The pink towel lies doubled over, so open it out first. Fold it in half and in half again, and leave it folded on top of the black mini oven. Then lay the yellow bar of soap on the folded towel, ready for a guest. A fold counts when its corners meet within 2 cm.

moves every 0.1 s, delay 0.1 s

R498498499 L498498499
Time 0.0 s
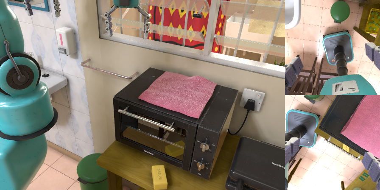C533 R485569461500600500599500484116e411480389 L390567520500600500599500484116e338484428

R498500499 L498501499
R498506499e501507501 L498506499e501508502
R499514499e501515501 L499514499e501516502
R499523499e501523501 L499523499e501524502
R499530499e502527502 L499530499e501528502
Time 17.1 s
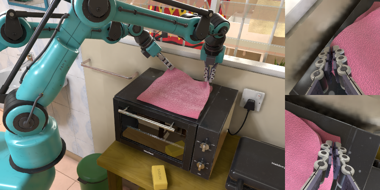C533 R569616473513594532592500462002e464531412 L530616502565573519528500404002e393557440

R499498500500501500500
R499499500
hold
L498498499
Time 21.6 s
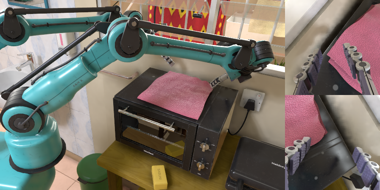C533 R582617468488575565592484535084e485552405 L528610503563575518528500404044e392555441

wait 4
R499498499
hold
R500498500
hold
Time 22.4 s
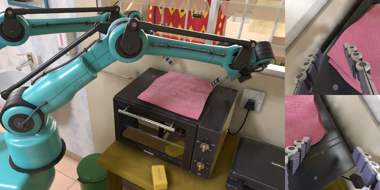C533 R582617468488575565592484535084e486552405 L528610503563575518528500404044e392555441

hold
R498498499
hold
R493495498499502500488 L499498498500500500497
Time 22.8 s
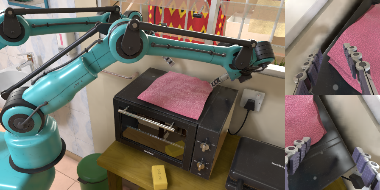C533 R583617468488575565592484535084e486552405 L528610503563575518528500404044e392555441

R484489496498505500500 L500499497500499500500
R470482494495509499468 L501500495500497500500
R456476491493514499500 L502500492500496500494
R445476490490518500478 L502500490500495500489
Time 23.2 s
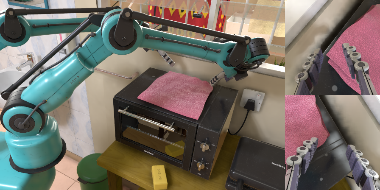C533 R578615467492577564594485530053e481546405 L529610502563576519529500404038e393556440

R441480489489520501500 L503501490500494500500
R443487490489521502487 L504502491500494500494
R448493490489521502500 L504503493500494500500
R453498492489522503491 L504502493500494500494
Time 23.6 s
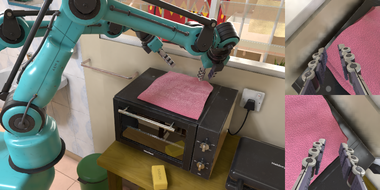C533 R562609464503583556598487513029e461527403 L530611500561576522534500406024e394556438

R457500492489522504500 L503502493500494500500
R460501493489522505493 L502501493500494500494
R462502493490522506500 L501501494500494501500
R463503493490522506495 L501501494500494501496
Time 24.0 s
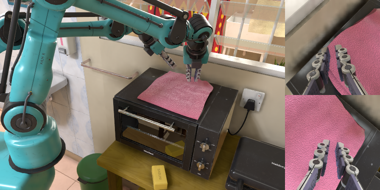C533 R547610462513590543599492488013e445519402 L531612498559576526541500409012e395557437

R462504493491522507500 L502502494500494501500
R460506492491522507492 L502502493500494500493
R456508491492522508500 L502503493500495500500
R454510490493519507500 L502505492500495500500
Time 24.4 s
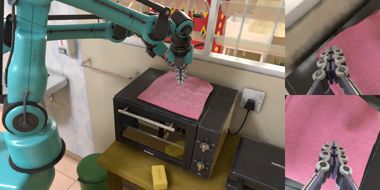C533 R536612460515594530594496465000e436516401 L532613496557577530547500412000e397558435

R455511490495514506500 L502506493
R459512491497509504500 L503508492
R465513492 L502510493
R470514493 L502513493
